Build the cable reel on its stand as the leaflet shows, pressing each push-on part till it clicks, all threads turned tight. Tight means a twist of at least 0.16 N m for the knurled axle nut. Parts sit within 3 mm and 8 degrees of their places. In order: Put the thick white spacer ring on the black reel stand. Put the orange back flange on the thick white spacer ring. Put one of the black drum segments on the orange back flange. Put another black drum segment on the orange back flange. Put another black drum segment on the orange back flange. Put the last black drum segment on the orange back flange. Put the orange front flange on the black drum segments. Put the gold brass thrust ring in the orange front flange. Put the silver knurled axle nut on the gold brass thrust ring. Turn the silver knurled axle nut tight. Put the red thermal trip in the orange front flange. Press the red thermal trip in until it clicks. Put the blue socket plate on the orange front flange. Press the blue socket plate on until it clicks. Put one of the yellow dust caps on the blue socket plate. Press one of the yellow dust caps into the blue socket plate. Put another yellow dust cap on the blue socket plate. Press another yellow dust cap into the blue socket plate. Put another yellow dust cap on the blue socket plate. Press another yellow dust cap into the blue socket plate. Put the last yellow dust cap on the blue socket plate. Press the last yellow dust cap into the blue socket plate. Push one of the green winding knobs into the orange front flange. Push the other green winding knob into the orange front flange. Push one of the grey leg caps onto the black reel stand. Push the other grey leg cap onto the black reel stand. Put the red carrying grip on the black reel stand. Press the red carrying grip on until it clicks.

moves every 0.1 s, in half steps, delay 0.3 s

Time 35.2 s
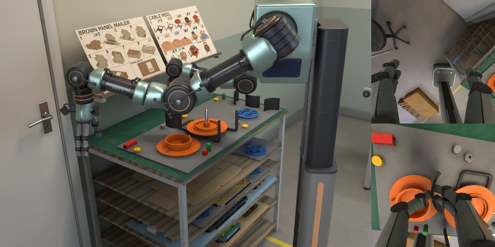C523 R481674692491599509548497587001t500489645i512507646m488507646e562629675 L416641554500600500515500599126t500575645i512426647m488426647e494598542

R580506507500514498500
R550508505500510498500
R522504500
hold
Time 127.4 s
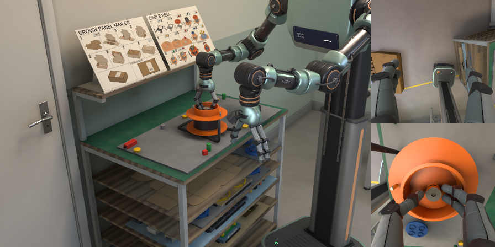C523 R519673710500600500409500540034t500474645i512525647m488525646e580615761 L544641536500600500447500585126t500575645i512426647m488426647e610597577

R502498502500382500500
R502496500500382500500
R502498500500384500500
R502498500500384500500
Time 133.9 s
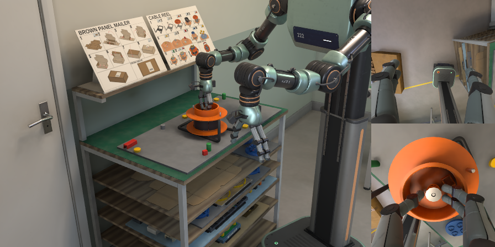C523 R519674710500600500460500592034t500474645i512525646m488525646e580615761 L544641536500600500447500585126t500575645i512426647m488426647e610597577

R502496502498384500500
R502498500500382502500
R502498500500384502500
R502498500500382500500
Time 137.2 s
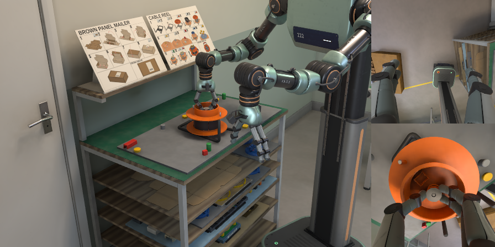C523 R518674710500600500600500505022t500480645i512519646m488519646e580614761 L544641536500600500447500585126t500575645i512426647m488426647e610597577

R504498500500618500500
R504498500500618500500
R504498500500618500500
R504498500500620500500
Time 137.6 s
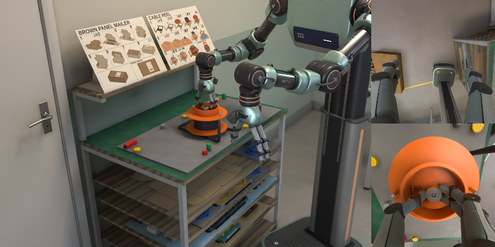C523 R519674710500600500569500428022t500480645i512519646m488519646e580614761 L544641536500600500447500585126t500575645i512426647m488426647e610597577

R504498500500618500500
R502498500500618500500
R502498500500618500500
R502498500500618500500
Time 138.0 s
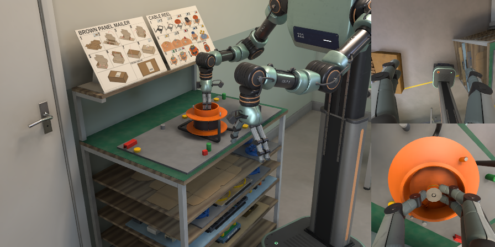C523 R519674710500600500490500400022t500480645i512519646m488519646e580614761 L544641536500600500447500585126t500575645i512426647m488426647e610597577

R502498500500616500500
R502498500500618500500
R502498500500618500500
R502498500500620500500
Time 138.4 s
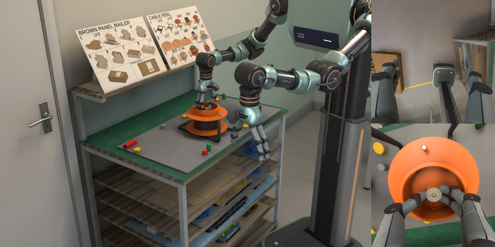C523 R519674710500600500419500442022t500480645i512519646m488519646e580615761 L544641536500600500447500585126t500575645i512426647m488426647e610597577

R502498500500618500500
R502498500500616500500
R502498500500616500500
R502498500500618500500
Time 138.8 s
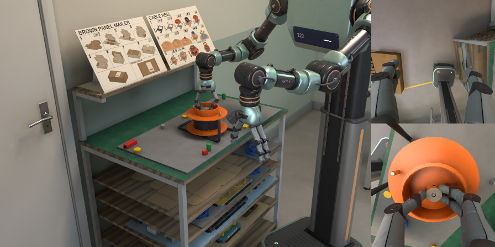C523 R519674710501600500403501524022t500480645i512519646m488519646e580615761 L544641536500600500447500585126t500575645i512426647m488426647e611597577

R502498502500618500500
R502498502500604500500
R508498502500562500500i500494498m500485495
Rt500515494m500482494
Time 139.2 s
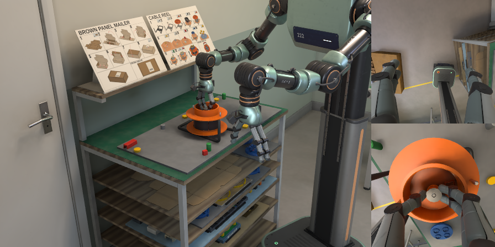C523 R518674709500600499453501588022t500480645i512517646m488521646e580615761 L544641536500600500447500585126t500575645i512426647m488426647e611597577

R514498502502504498500
Rt500513495i500499500m500483495
hold
Rt500508497i500499500m500489497
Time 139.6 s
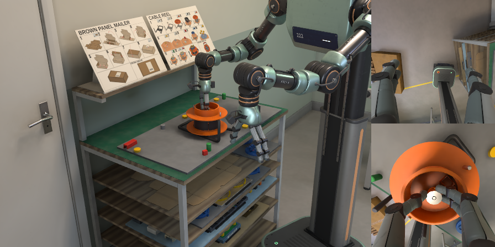C523 R518674710499600499488501599019t500481645i512513645m488522647e580615761 L543641536500600500447500585126t500575645i512426647m488426647e611598577

Rt500502499m500497499
Rt500499500i500501500m500501500
Rt500498500i500502500m500502500
Rt500497500i500504500m500503500
Rt500496500i500505500m500504500
Rm500502500
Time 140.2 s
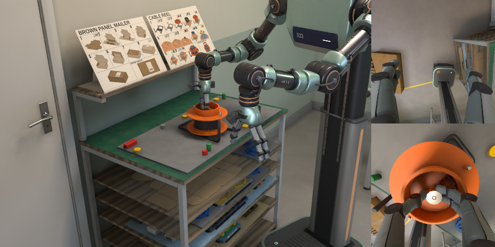C523 R518674710500600500489500599022t500480645i512513645m488523647e580615761 L543641536500600500447500585126t500575645i512426647m488426647e611598577

Ri500501499m500499500
Rt500504501i500502501m500493500
Ri500502501m500488500
Rt500504500i500502501m500494500
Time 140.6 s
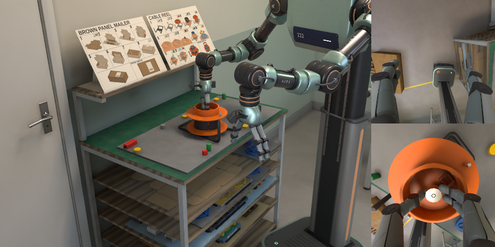C523 R519674710500600500489500599031t500475645i512519646m488527647e580615761 L544641536500600500447500585126t500575645i512426647m488426647e611598577

Ri500499500m500498499
Rt500514495i500490497m500489496
Rt500525488i500481493m500480491
Rt500531484i500477491m500475489
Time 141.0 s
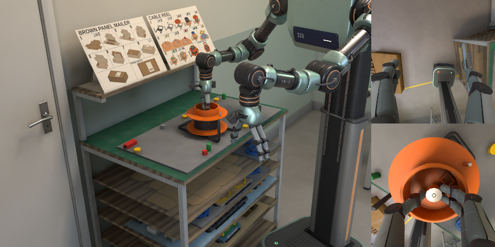C523 R519674710500600500489500599026t500478646i512522646m488521648e580615761 L544641536500600500447500585126t500575645i512426647m488426647e611597577

hold
Ri500478491m500475490
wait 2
R502496500498542500500
R500496500500576500500
R502496500500562500500
Ri500481492m500473488
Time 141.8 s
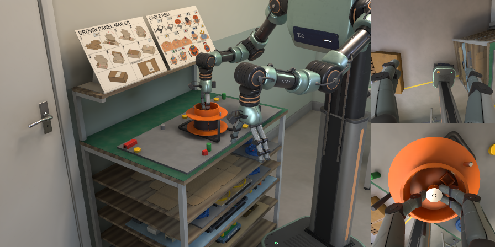C523 R519674710500600500488500599022t500481645i512519646m488520646e580615760 L544641536500600500447500585126t500575645i512426647m488426647e611597577

hold
hold
Rt500515494i500491497m500485495
Rt500501500i500499500m500500501
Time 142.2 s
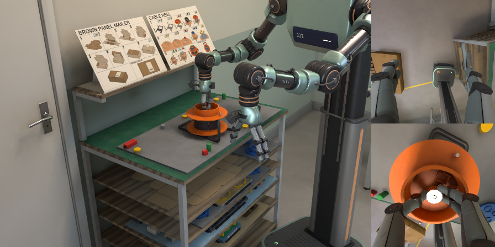C523 R518674710500600500524500597020t500481644i512516645m488521647e580615761 L543641536500600500447500585126t500575645i512426647m488426647e610597577

Rt500499500i500501500m500501500
Rt500498500i500502500m500502500
Rt500497499i500503499m500503499
Rt500497499m500504499
Ri500502499m500503500
Rt500499500
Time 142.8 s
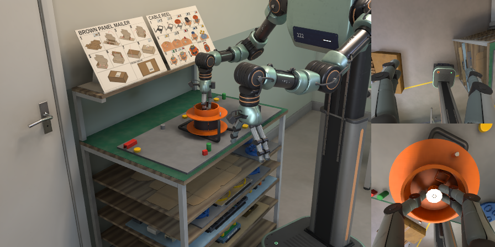C523 R518674710500600500525500597026t500478645i512519646m488523647e580615761 L544641536500600500447500585126t500575645i512426647m488426647e611598577

R502484496500496502500
R502458490500486502500
R502444470502462502500i500499500
R501446442504428506500i500500501
